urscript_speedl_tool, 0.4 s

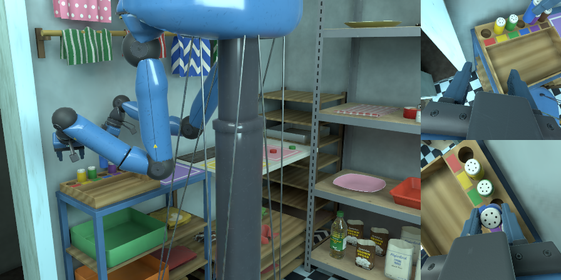R -460 457 1624, -38 91 -18, -42 0 91, 35. L -494 387 1351, -21 71 68, 95 0 30, 60. Base. Camera 1323, 0 24 97, 100 1 0

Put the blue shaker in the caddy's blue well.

speedl(in_tool([-0.008, 0.022, 0.065, 0.00, 0.00, 0.00]), a=5) # right
rq_move(188) # right
speedl(in_tool([0.000, 0.000, 0.000, 0.00, 0.00, 0.00]), a=5) # left
rq_move(92) # left
set_base([0.000, 0.000, 0.000])
